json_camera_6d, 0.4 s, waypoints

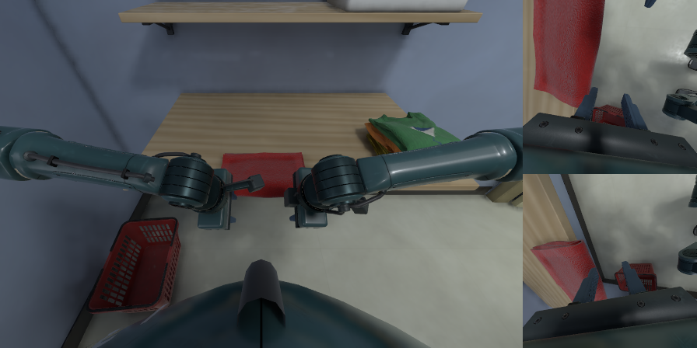R 79 78 484, -14 32 94, 0 95 -33, 43. L -72 81 480, 15 33 93, -1 94 -33, 43. Base. Head 0 45. Camera 1200, 0 -71 -71
{"right": {"position": [0.079, 0.078, 0.484], "rotation": [0.991, 0.045, 0.128, -0.001, 0.945, -0.327], "gripper": 0.043}, "left": {"position": [-0.072, 0.081, 0.480], "rotation": [0.989, -0.041, -0.144, -0.010, 0.943, -0.333], "gripper": 0.043}, "base": [0.000, 0.000, 0.000], "head": [0.000, 0.786]}

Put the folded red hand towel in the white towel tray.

{"right": {"position": [0.079, 0.079, 0.492], "rotation": [0.991, 0.033, 0.132, -0.001, 0.971, -0.240], "gripper": 0.059}, "left": {"position": [-0.071, 0.082, 0.488], "rotation": [0.989, -0.028, -0.147, -0.010, 0.969, -0.247], "gripper": 0.059}, "base": [0.000, 0.000, 0.000], "head": [0.000, 0.785]}
